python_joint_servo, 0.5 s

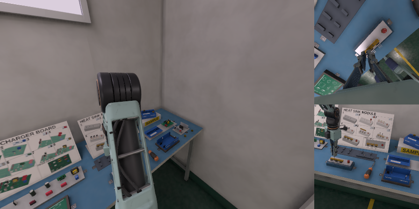R joints 42 27 12 115 -9 38 -155, 401 -232 946, 1 0 -100, -76 -65 0, 8. Torso joints 400. Base. Camera -34 55 1569, 46 -78 -42, -86 -50 0
arm.servo_j([0.738, 0.476, 0.214, 2.009, -0.155, 0.667, -2.709])
arm.gripper.move(0.008)
torso.move(0.400)
base.move(0.000, 0.000, 0.000)

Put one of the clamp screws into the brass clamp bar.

arm.servo_j([0.749, 0.486, 0.227, 2.010, -0.169, 0.658, -2.759])
arm.gripper.move(0.005)
